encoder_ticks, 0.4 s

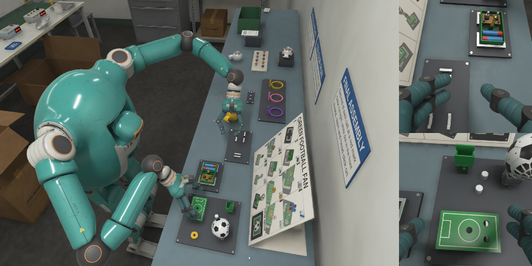R joints 46 49 -46 132 -156 95 -26, 451 -161 59, 61 0 -79, 10 -99 7, 104, tips 0 -61 146, 12 60 147, -12 60 147. L joints 83 68 -77 89 -56 58 -153, 518 169 107, 1 -58 -82, -100 -1 0, 37, tips 0 28 145, 12 -26 147, -12 -27 147. Torso joints 471. Base. Camera 618 -634 936, -20 67 -72, 97 23 -6
2567,2604,1523,3553,278,3127,1748,104,0,-61,146,12,60,147,-12,60,147,2992,2817,1167,3056,1408,2704,304,37,0,28,145,12,-26,147,-12,-27,147,471,0,0,2048

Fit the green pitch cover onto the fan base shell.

2532,2606,1496,3529,231,3079,1753,105,0,-61,146,12,60,147,-12,60,147,2992,2817,1167,3057,1408,2704,305,37,0,28,145,12,-26,147,-12,-26,147,471,0,0,2048
